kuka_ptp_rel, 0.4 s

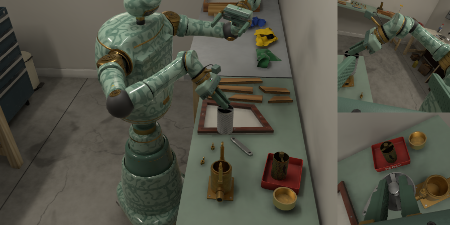R joints 104 53 -83 122 92 -96 -85, 526 -204 327, 68 7 -73, 8 -100 -1, 17. L joints 77 32 -31 101 -83 87 -44, 424 56 499, -13 -96 -23, -99 10 14, 110. Torso joints 374. Base. Camera 915 -1249 1104, -42 69 -59, 88 48 -7

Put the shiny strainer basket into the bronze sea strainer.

R: PTP_REL {A1 -2.44, A2 8.43, A3 2.77, A4 -6.01, A5 0.09, A6 4.68, A7 -12.63}
R: GRIP(0.0)
